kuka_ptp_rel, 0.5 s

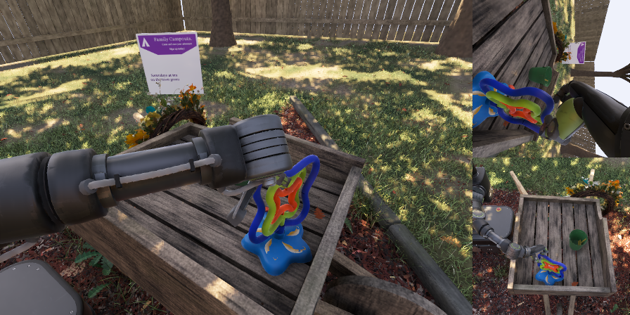R joints 145 65 12 45 -9 -61 -126, 535 -536 637, 58 -33 -75, 48 88 -1, 19, tips 18 27 98, 20 74 98, 6 50 71, -12 46 64, -26 44 58. Torso joints 341. Camera 171 -689 939, 69 46 -56, 54 -84 -3

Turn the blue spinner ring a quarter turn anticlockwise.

PTP_REL {A1 9.26, A2 0.92, A3 -4.57, A4 4.79, A5 -4.29, A6 0.30, A7 3.08}
GRIP(32.3)
SET_thumb({thumb_x -0.9, thumb_y -10.1, thumb_z 2.7})
SET_index({index_x -2.0, index_y 10.9, index_z 2.0})
